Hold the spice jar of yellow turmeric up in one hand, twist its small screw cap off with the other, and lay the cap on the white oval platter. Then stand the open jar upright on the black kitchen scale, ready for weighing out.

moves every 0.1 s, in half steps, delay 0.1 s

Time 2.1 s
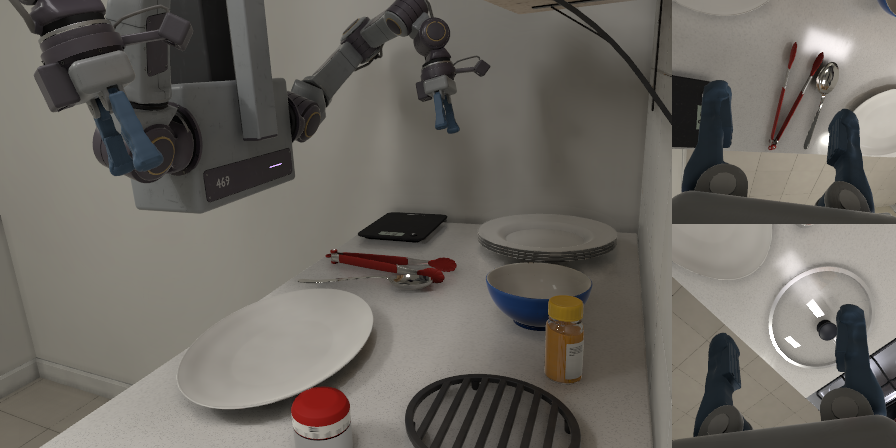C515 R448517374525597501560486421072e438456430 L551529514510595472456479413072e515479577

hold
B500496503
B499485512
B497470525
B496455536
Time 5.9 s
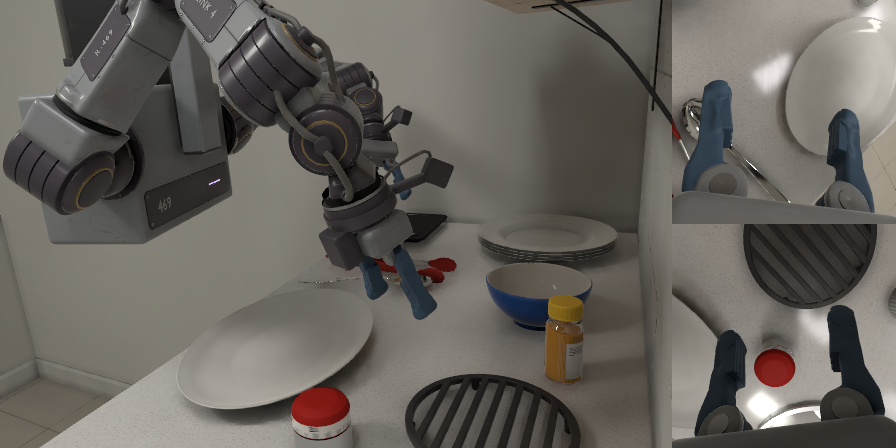C515 R511556374532594513551494414061e459470401 L512549463505570429405481474072e483495555

R608512548507516493500e527530479 L485524448458518479500
R608508548507516495500e531536478 L484524446455512477500
R608508548507516495500e532542474 L484524444453504478500
R608508546507514495500e533548470 L484526442454496480500
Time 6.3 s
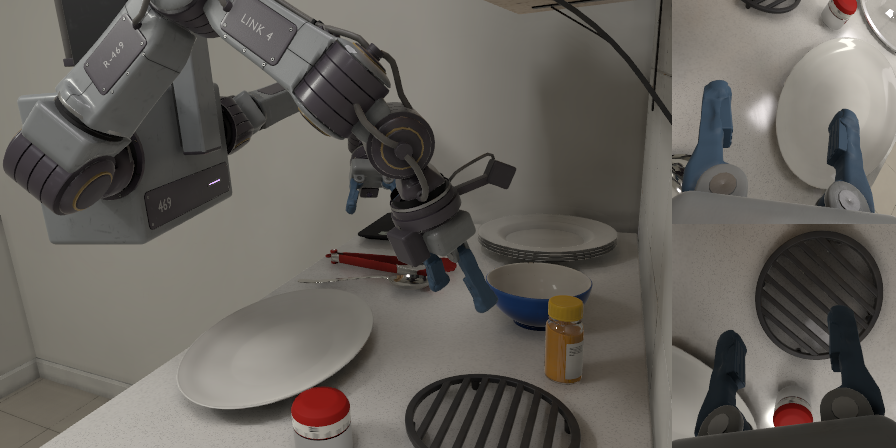C515 R528559382536592514544497410061e463475397 L510553454504552414401489489072e487503555

R601506543505512495500e534552472 L486528442456488481500
R592504539505512495500e533554478 L486530442460482483500
R574502530e528548485 L489528449469482487500
R554502521503508495500e522540488 L491522459476484492500
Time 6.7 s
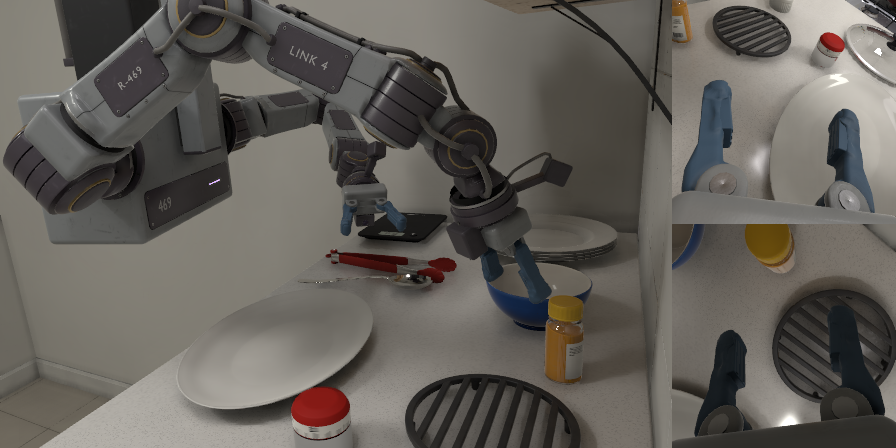C515 R545561390538591515537500407061e469483393 L507557444512528405401498487072e493514551

R533500513 L494514475485490495500
hold
hold
hold
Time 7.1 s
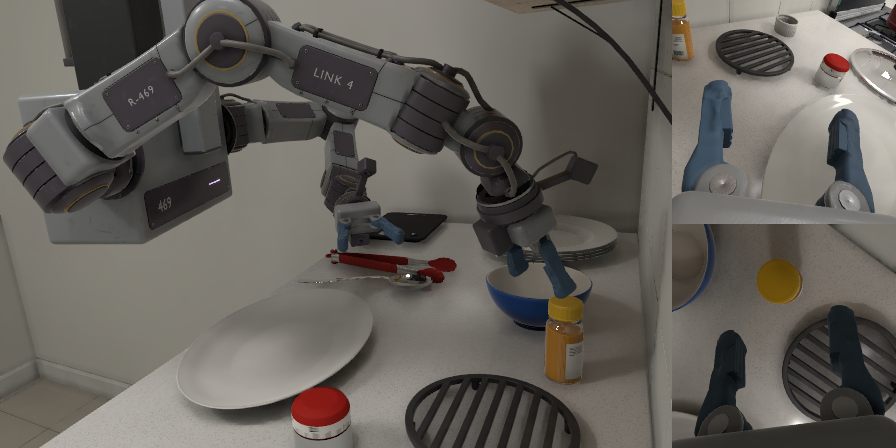C515 R552561393539591515534500406061e472488391 L506560439520518404402500480072e496522545

R502498498500500500500
hold
hold
hold
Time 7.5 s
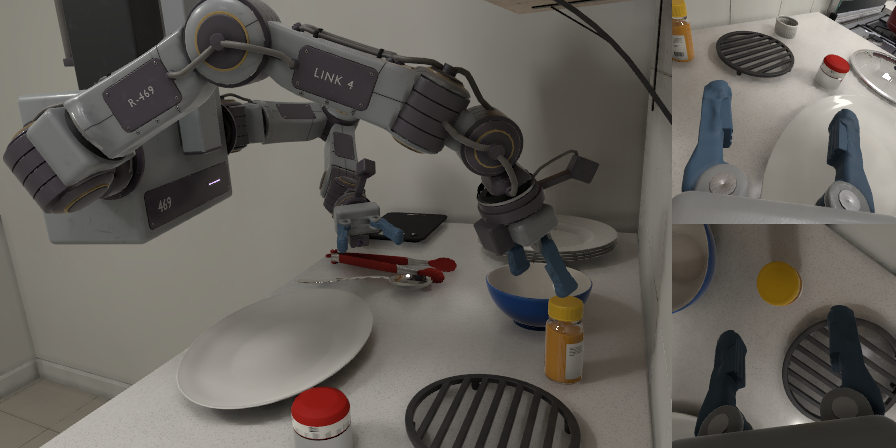C515 R552561393540591515534500406061e472489391 L506560439520517404402500480072e496522545

R514506508
R529516515
R540536521
R542554521
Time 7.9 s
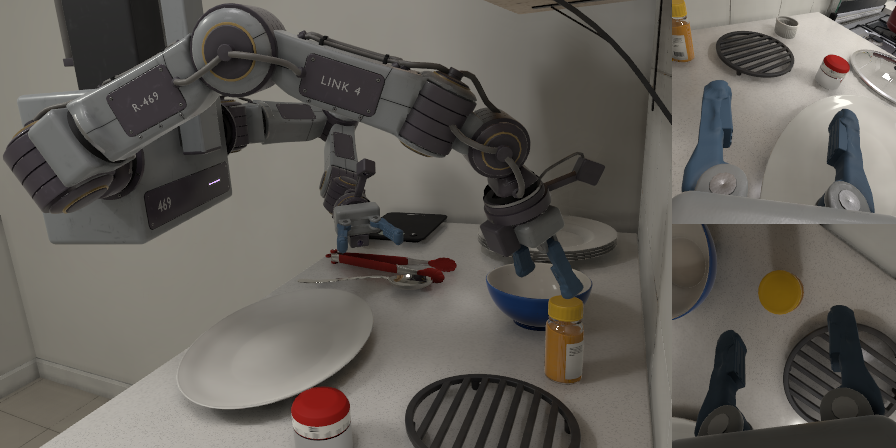C515 R555562394539591515534500406061e473491392 L506560439520517404402500480072e496522545

R533558516
R526552512
R519540507
R515532505
